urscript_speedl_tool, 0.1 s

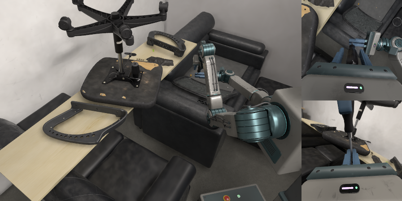R 302 948 1210, -100 -2 6, 6 -45 89, 5. L 302 854 1160, 1 89 45, 100 2 -6, 50. Camera 1865, 0 70 72, 100 0 0

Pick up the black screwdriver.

speedl(in_tool([0.000, 0.000, 0.000, 0.00, 0.00, 0.00]), a=5) # right
rq_move(255) # right
speedl(in_tool([0.004, 0.001, -0.001, 0.00, 0.00, 0.00]), a=5) # left
rq_move(140) # left
